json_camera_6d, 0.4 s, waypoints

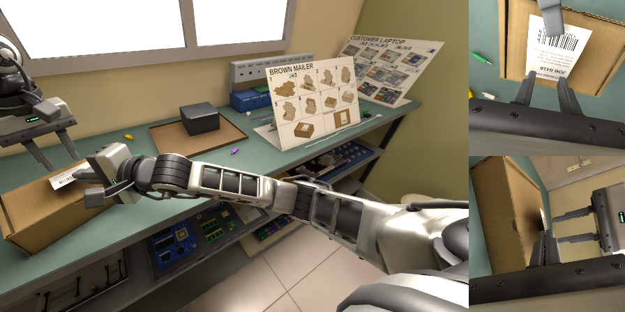R -312 40 377, -97 4 25, -17 -85 -50, 0. L -378 8 402, -3 78 63, -61 48 -63, 36. Base. Head -28 38. Camera 1139, 0 -79 -61
{"right": {"position": [-0.312, 0.040, 0.377], "rotation": [-0.196, 0.522, -0.830, -0.166, -0.852, -0.497], "gripper": 0.000}, "left": {"position": [-0.378, 0.008, 0.402], "rotation": [0.788, 0.404, -0.465, -0.615, 0.479, -0.626], "gripper": 0.036}, "base": [0.000, 0.000, 0.000], "head": [-0.497, 0.660]}

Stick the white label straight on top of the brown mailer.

{"right": {"position": [-0.311, 0.049, 0.383], "rotation": [-0.195, 0.522, -0.830, -0.166, -0.852, -0.497], "gripper": 0.000}, "left": {"position": [-0.379, 0.033, 0.421], "rotation": [0.789, 0.404, -0.463, -0.614, 0.480, -0.627], "gripper": 0.036}, "base": [0.000, 0.000, 0.000], "head": [-0.494, 0.660]}
